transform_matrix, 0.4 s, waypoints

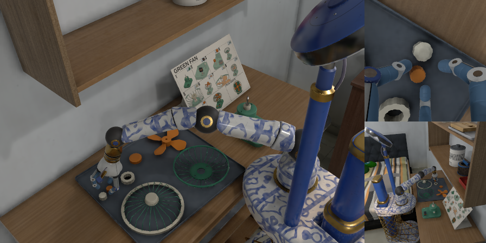R 497 570 35, 10 28 -95, 98 11 14, 45, tips 0 -31 147, 26 15 146, -27 15 146. Base. Camera -499 849 1190, 64 -41 -65, -58 -82 -4
matrix: -0.144 0.984 0.104 0.497 0.953 0.110 0.281 0.570 0.265 0.140 -0.954 0.035; gripper: 0.045; thumb: 0.000 -0.031 0.147; index: 0.026 0.015 0.146; middle: -0.027 0.015 0.146
base: 0.000 0.000 0.000

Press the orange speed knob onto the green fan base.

matrix: -0.144 0.984 0.104 0.497 0.954 0.110 0.280 0.570 0.265 0.139 -0.954 0.027; middle: -0.027 0.015 0.147
